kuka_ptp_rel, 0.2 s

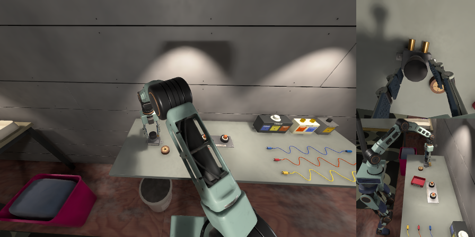R joints -36 49 -6 73 5 59 5, 540 328 93, -1 0 -100, 41 -91 -1, 63. Torso joints 400. Base. Camera 4 138 686, 76 3 -65, 3 -100 0

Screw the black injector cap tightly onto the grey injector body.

PTP_REL {A1 3.15, A2 -0.01, A3 5.39, A4 -0.14, A5 -4.79, A6 0.04, A7 -20.66}
